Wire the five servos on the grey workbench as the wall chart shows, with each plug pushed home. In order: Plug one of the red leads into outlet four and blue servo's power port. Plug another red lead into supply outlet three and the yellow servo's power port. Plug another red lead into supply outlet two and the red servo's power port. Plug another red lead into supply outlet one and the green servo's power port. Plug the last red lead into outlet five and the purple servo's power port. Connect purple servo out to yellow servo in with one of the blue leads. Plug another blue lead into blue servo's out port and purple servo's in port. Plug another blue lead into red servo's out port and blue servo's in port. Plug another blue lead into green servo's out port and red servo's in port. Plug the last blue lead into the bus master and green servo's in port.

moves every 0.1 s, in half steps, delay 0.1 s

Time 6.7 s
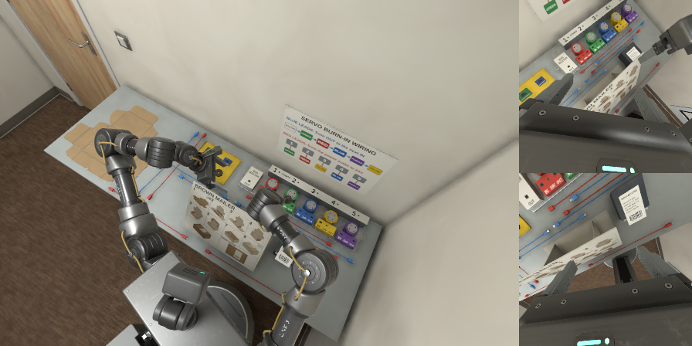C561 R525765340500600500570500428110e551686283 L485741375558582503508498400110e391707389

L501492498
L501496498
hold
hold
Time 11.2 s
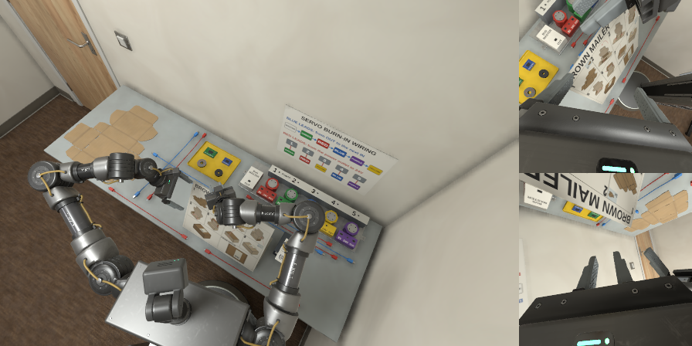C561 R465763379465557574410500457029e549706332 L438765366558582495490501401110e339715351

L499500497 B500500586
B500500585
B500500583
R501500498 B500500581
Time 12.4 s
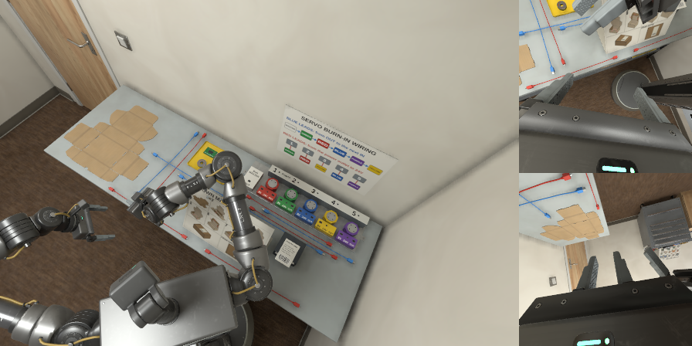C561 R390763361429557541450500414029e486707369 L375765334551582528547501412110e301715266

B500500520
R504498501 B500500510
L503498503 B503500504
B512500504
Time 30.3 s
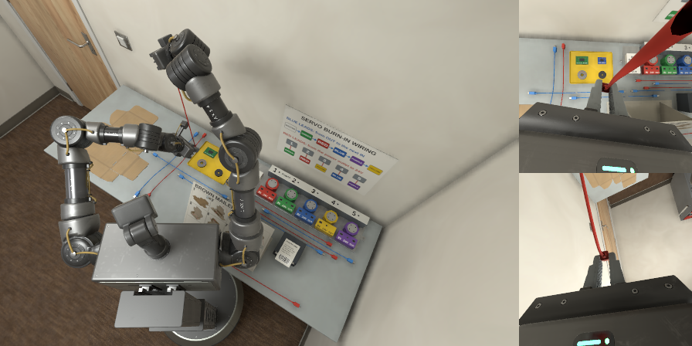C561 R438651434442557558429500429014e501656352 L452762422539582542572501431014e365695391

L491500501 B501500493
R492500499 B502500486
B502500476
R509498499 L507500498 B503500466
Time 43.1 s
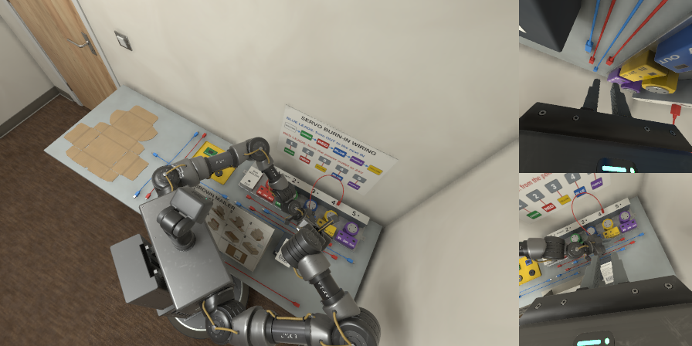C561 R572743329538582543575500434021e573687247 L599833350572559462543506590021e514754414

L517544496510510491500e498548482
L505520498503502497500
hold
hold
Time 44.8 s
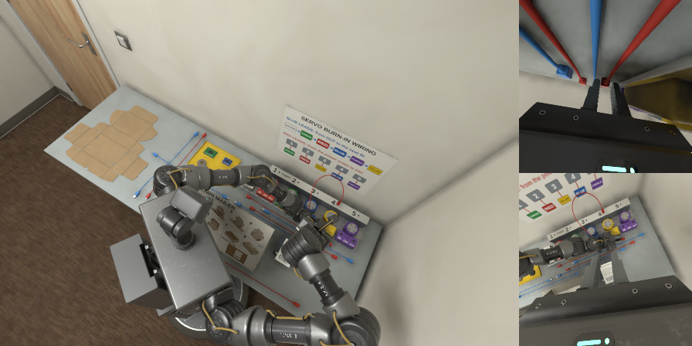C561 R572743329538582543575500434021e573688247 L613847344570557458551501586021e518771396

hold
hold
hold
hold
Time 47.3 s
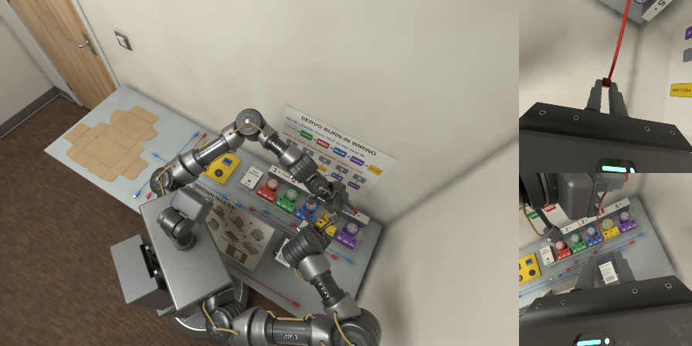C561 R572743329538582543575500434034e573688247 L602744352579557477528500596014e504696413

R493502508500496500500 L377484579e408472599
R486510518500492500500e495490509 L384482571
R473524543500480500500e489482522 L408478554
R455540571500466500500e489480541 L439470536
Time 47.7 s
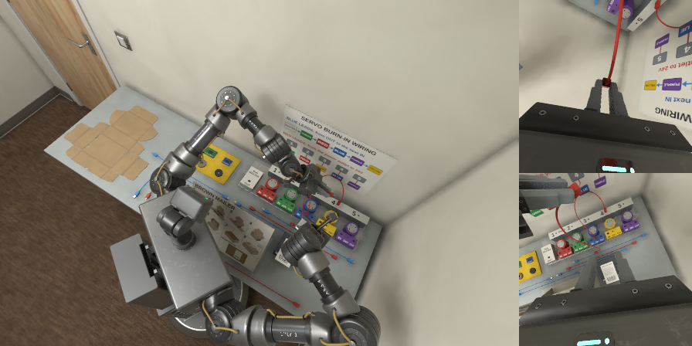C561 R569745333535582545579500438034e573686249 L580740366579557477528500596014e487691430

R444550594500456500500e503502563 L469462518
R439554601500452500500e515526577 L491456507
R448548589502458501500e519538572 L502444501
R462536565502468501500e516532551 L503424499
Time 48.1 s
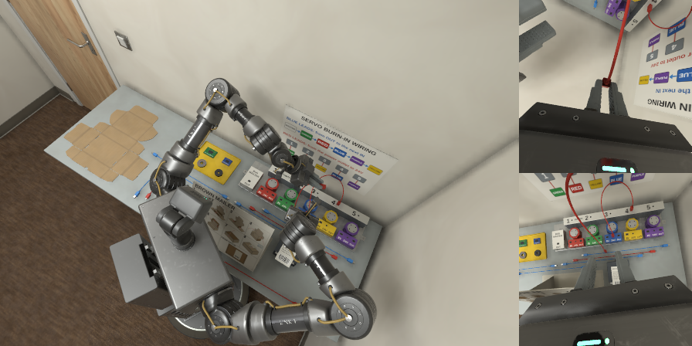C561 R559754351521583552593499463034e574689262 L577731368578558477528500596014e481687430

R477518538502480501500 L501400498
R486506514 L497378497
L497364497
R498500499 L498358499
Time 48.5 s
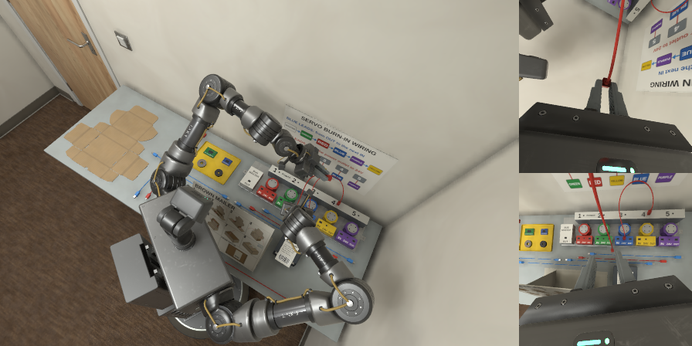C561 R555757356516582554596500471034e575691266 L577710368578558476529500596014e477677425

L500358500
L501358498e475440437
L500358500
L498360499
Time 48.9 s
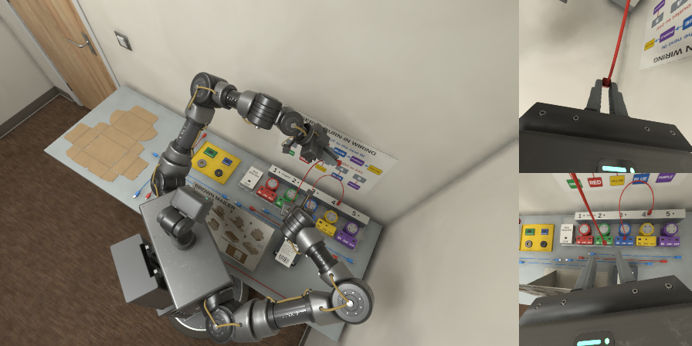C561 R556757356516582555596500471034e575691266 L577683368578558476529500596014e472666414

L499360497
L501366498
L503386499
L503414499
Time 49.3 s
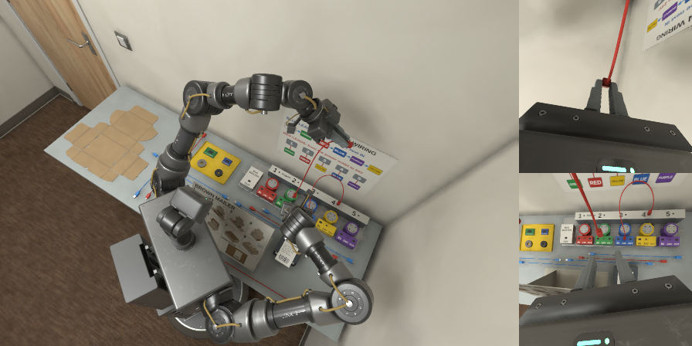C561 R555757356516582555596500471034e575691266 L576657368578558476529500596014e472657394

L502450501
hold
hold
L500500504
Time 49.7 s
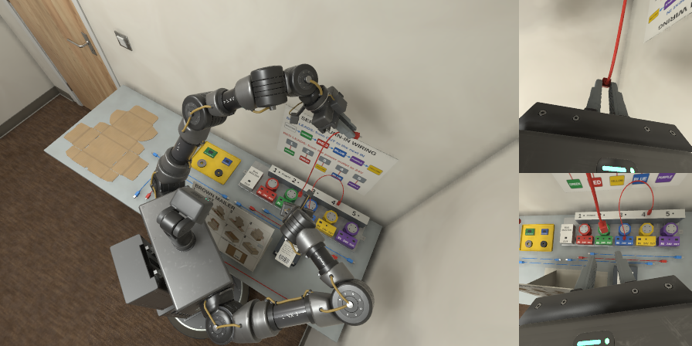C561 R555757355516582555596500471034e575691266 L577651368578557477529500596014e474656386

L499500502
hold
hold
hold
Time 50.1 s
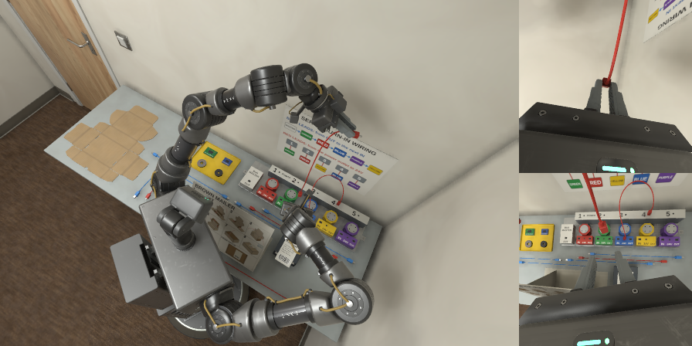C561 R555757356516582555596500471034e575691266 L577651368578557477529500596014e474656386

hold
hold
hold
R503502508
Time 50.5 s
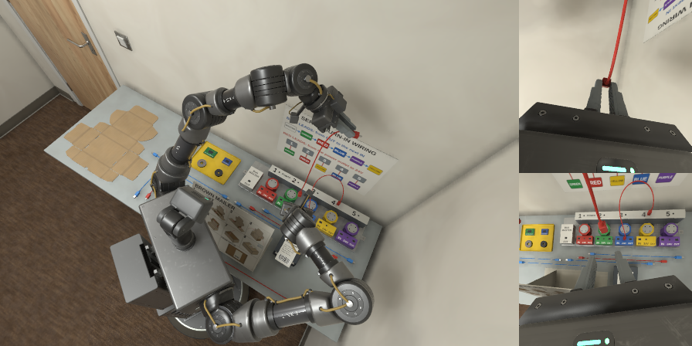C561 R555757356516582555596500471034e575691266 L577651368578557477529500596014e474656386

R509504516501498498500
R516510536503496499500
R523516552502494501500
R526518561500494500500
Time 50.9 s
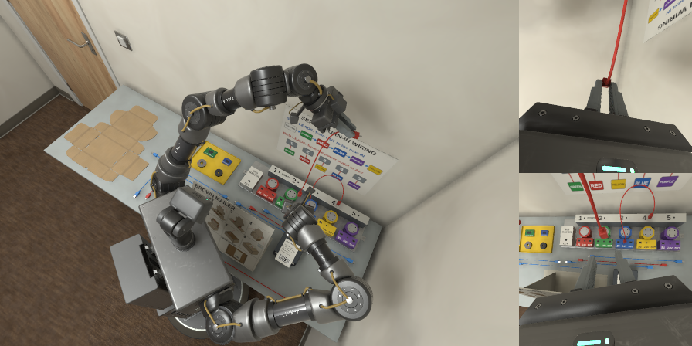C561 R558759362515582556596500474034e576694270 L576651368578557477528500596014e474656386

R524516561500496500500
R514512546
R507506526
R503502510
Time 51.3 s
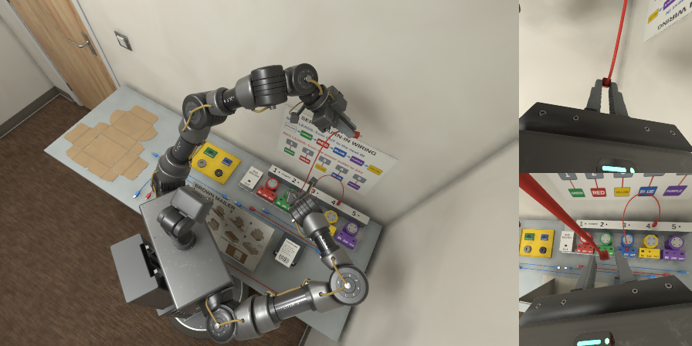C561 R561761371514582556597500475034e576698277 L577651368578557477529500596014e474656386

hold
hold
hold
hold
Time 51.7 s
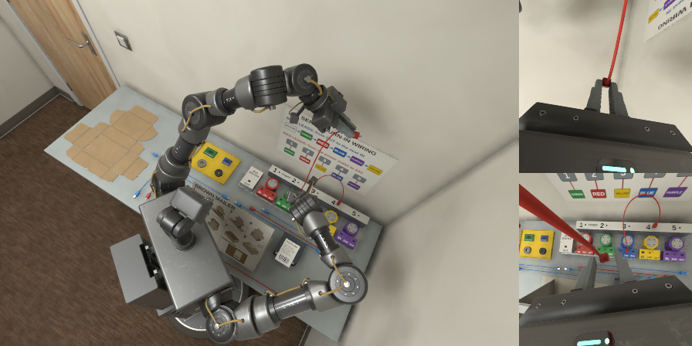C561 R562761371514582556597500475034e577698277 L577651368578557477529500596014e474656386

hold
hold
R498498499500500500466
hold
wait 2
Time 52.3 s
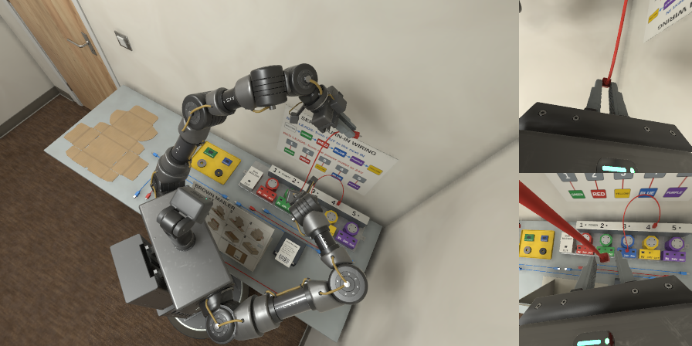C561 R562761371514582556597500475019e576698277 L577651368578557477529500596014e474656386

hold
hold
L499508502495496502500
L496522509487488506500
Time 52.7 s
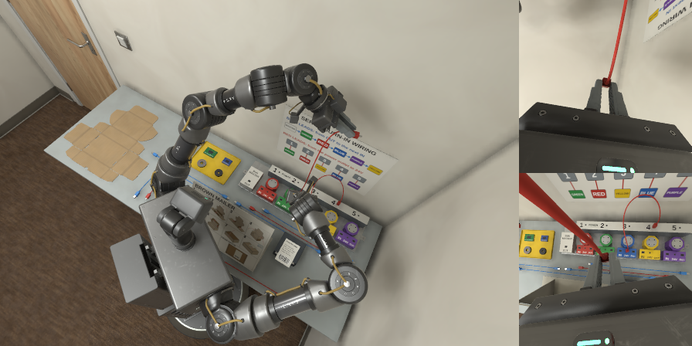C561 R561761371514582556597500475014e576698277 L577651368578557477528500596014e474656387

R508504497500498500500 L496552522473474513500
R518512492500494500500 L493584536455456521500
R542524480498488499500 L492610544440442526500
R569538467497482501500e530540439 L491622550433436528500
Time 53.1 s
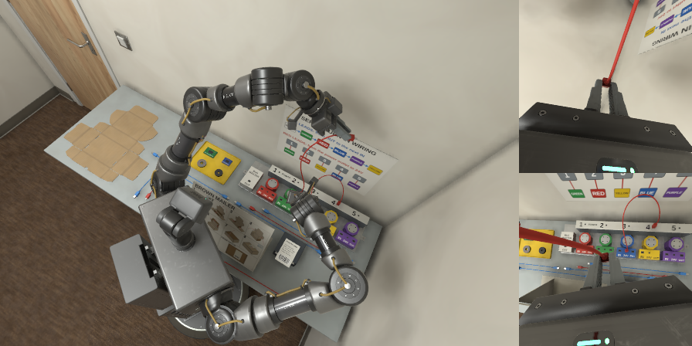C561 R563762370513582556597500478014e579701274 L575662372577560480507523597014e474661401

R593550453497476501500 L491626550433432528500e503550598
R605556446500474500500 L492626548434430526500e498548583
R609558441500472500500 L489626545435426524500e500548573
R607558441500472500500 L488624547434426521500e501550565
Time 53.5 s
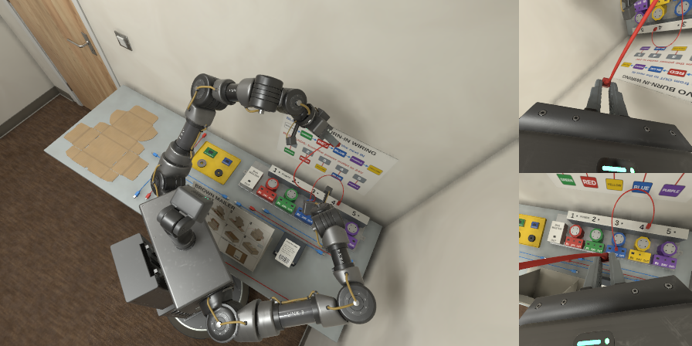C561 R581772362504582556600500493014e585711259 L574687382574566487460559570014e474671419

R607558445500472500500 L487626551434424521500e505552560
R604564448500472500500 L488626553434424520500e502550555
R598574459501474498500 L489626551437422518500e503548548
R585590475503476499500 L489626550438422515500e504552545
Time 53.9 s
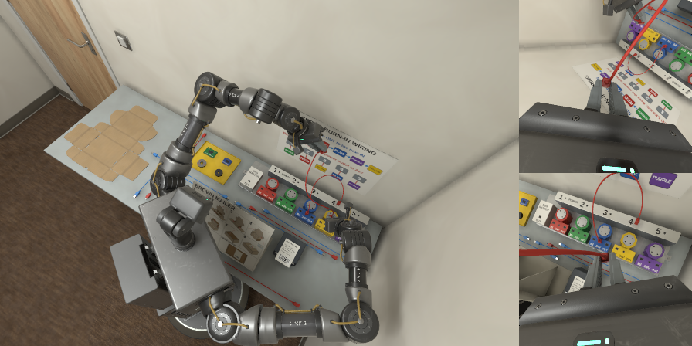C561 R604786350491582556599501515014e587720253 L571714393570572495429570504014e475680430

R565604497503480499500 L489628550439418513500e510560545
R541616522503486499500 L489626551440418511500e515566544
R515620544 L489626551441418509500e516570541
R497624559 L488626553443416508500e513570537
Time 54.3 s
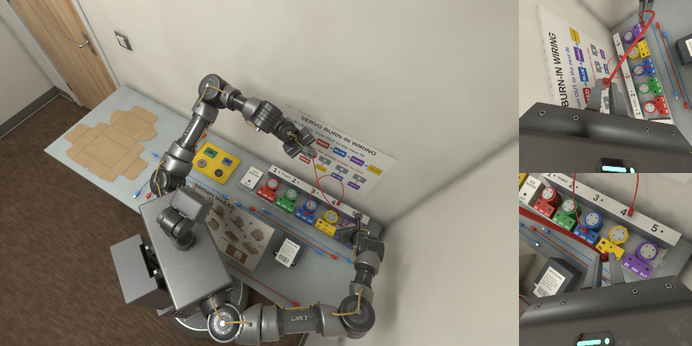C561 R613804351486582556597500525014e589733262 L570735401566575501436557448014e477692438

R485618561498500499500 L487628551444414506500e513572533
R483610554 L487624549447416505500e512572530
R487588538 L491626546450418502500e513576528
R493560523 L497632546453422499500e514580525
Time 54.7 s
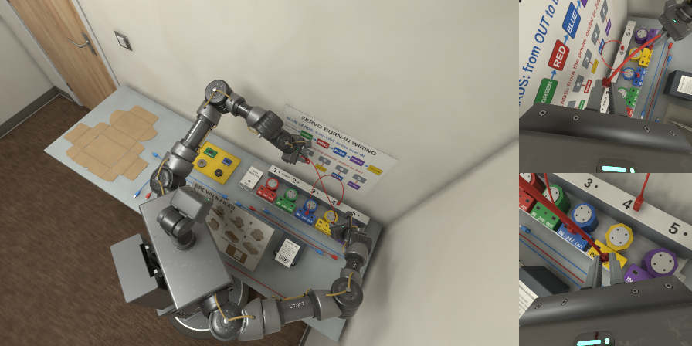C561 R611826362485582555597501525014e586747275 L567759411560579508476527407014e480707444

R498530510 L505638543462432498500
R499512504 L516640536470446499500
L532640523479464498500
L551634507488480498500
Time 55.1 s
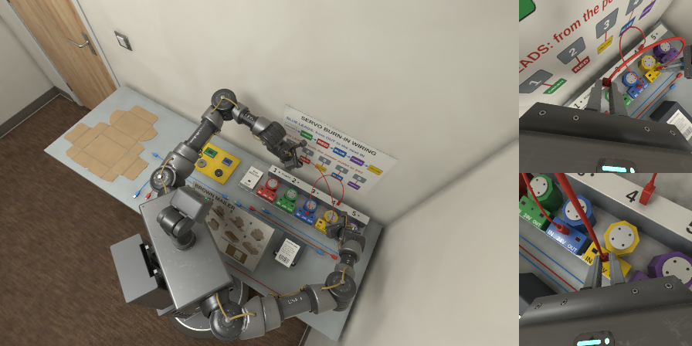C561 R611832364486582555597500525014e586750277 L569786419556582513518504402014e484724447

L565618489494490498500
L573596473
L578574459
L580560454
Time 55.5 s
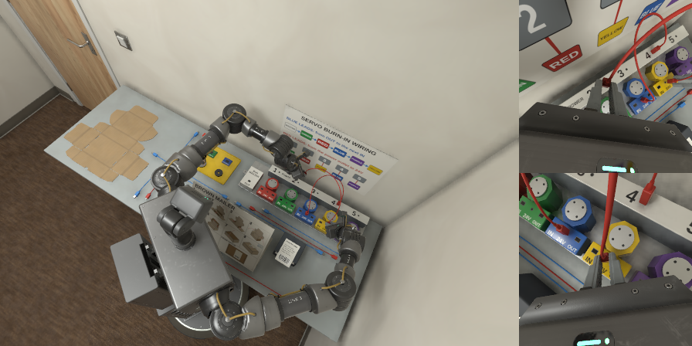C561 R611832364486582555597500525014e586750277 L581808417555582514525499403014e495739440

R498500499 L579554451
L574556454
L563554460
L543540472
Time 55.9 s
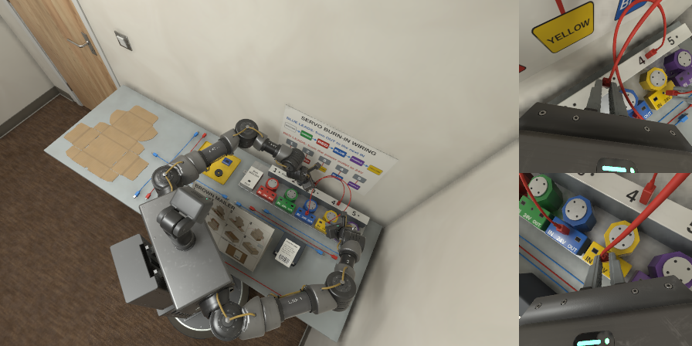C561 R610832364486582555597500525014e586750277 L595820408555582514525500403014e506747427

L524522483
L509508493
hold
hold
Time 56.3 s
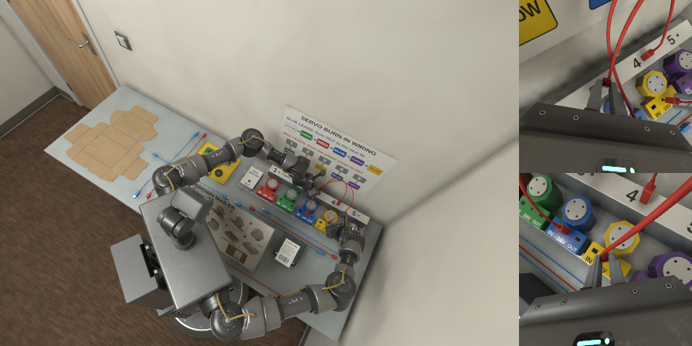C561 R610832364486582555597500525014e586750277 L600825405556582514525500403014e509750424

hold
hold
hold
hold
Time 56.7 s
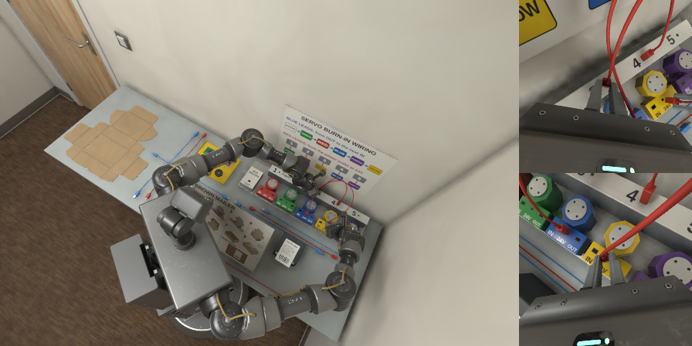C561 R610832364486582555597500525014e586750277 L600824405556582514525500403014e509750424

hold
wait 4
R500500500 L500502500
R500502500503500499500 L500504500e504496495
R502506501 L500508500
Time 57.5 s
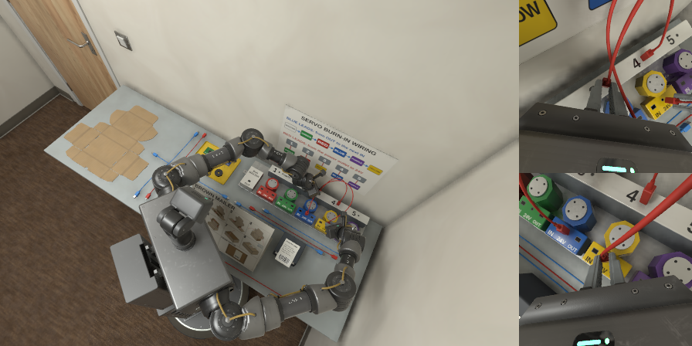C561 R610832364486582555597500525014e586750277 L600825406556582514525500403014e509750424

R501508498 L500510500502500501500
R501510498 L500512500
R500512500 L500512500
R500512500 L500510500
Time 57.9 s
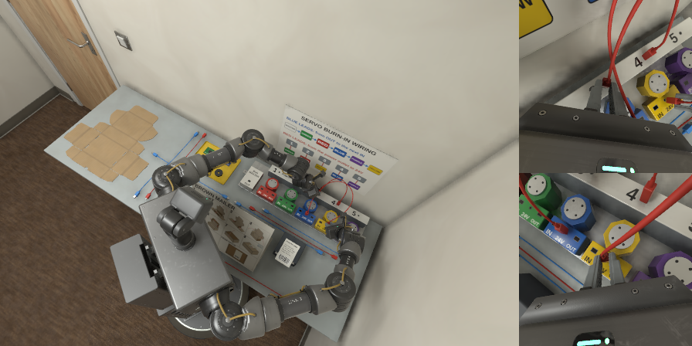C561 R611834364486581556597500525014e586751277 L600827406555582515525501403014e509750423

R502512501 L500512500
R502514501 L500516500
R502518501 L500518500
R502522501 L500522500
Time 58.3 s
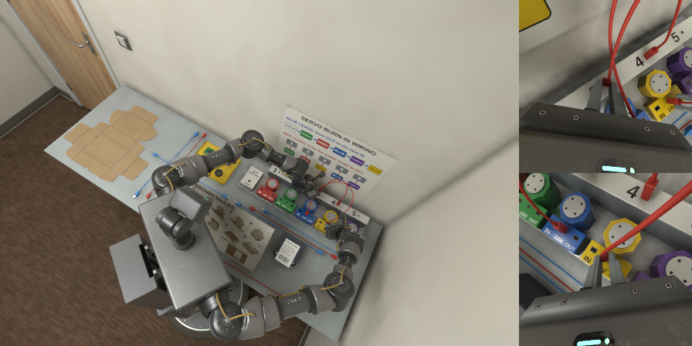C561 R610835364486581557597499525014e585753277 L600828406556581515525501403014e509751423

R502522501 L500524500
R502524501 L500526500
hold
L500522500
